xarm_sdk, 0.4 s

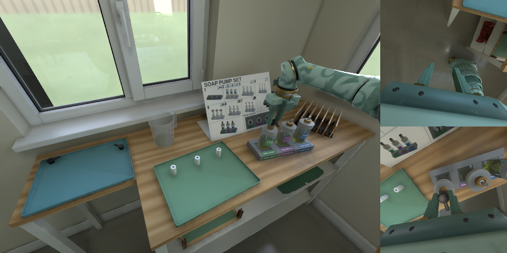R 513 -566 178, 2 0 -100, -24 -97 0, 24. L 401 403 227, 0 1 -100, -1 -100 -1, 46. Base. Head -24 37. Camera 167 -36 553, 73 -33 -60, -41 -91 0
right.set_servo_cartesian([512.6, -565.6, 177.7, -179.9, -1.0, -14.0])
right.set_gripper_position(187)
left.set_servo_cartesian([401.2, 402.8, 226.8, -179.7, -0.3, -0.3])
left.set_gripper_position(354)
base.move(0.0, 0.0, 0.0)
head.move(-24.1, 37.1)

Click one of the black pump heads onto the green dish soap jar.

right.set_servo_cartesian([513.1, -565.7, 178.2, -179.8, -0.9, -14.0])
right.set_gripper_position(0)
left.set_servo_cartesian([401.3, 402.7, 226.7, -179.7, -0.3, -0.3])
base.move(-0.1, 0.0, 0.0)
head.move(-24.0, 37.1)
